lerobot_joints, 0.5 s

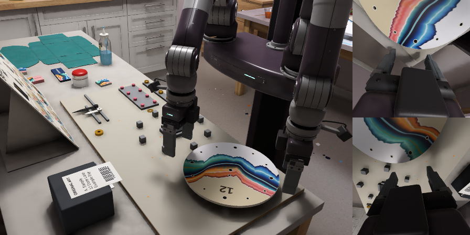R joints -39 57 6 65 0 52 -76, 470 145 85, 0 0 -100, 91 42 0, 80. L joints 37 10 48 102 0 20 -89, 308 375 65, 0 0 -100, -79 -61 -1, 80. Torso joints 715. Base. Camera 862 685 562, -50 -70 -51, -83 56 3
{"right_j1.pos": -39.2, "right_j2.pos": 56.9, "right_j3.pos": 5.6, "right_j4.pos": 65.0, "right_j5.pos": -0.1, "right_j6.pos": 52.2, "right_j7.pos": -75.8, "right_grip.pos": 85, "left_j1.pos": 36.8, "left_j2.pos": 9.7, "left_j3.pos": 47.6, "left_j4.pos": 102.4, "left_j5.pos": -0.2, "left_j6.pos": 19.8, "left_j7.pos": -88.7, "left_grip.pos": 85, "t1.pos": 714.6, "forward.pos": 0.0, "left.pos": 0.0, "turn_left.pos": 0.0}

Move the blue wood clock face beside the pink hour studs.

{"right_j1.pos": -39.7, "right_j2.pos": 61.6, "right_j3.pos": 4.8, "right_j4.pos": 60.3, "right_j5.pos": -0.1, "right_j6.pos": 52.8, "right_j7.pos": -87.8, "right_grip.pos": 85, "left_j1.pos": 36.8, "left_j2.pos": 9.7, "left_j3.pos": 47.6, "left_j4.pos": 102.4, "left_j5.pos": -0.2, "left_j6.pos": 19.8, "left_j7.pos": -88.7, "left_grip.pos": 85, "t1.pos": 714.6, "forward.pos": 0.0, "left.pos": -0.1, "turn_left.pos": 0.0}
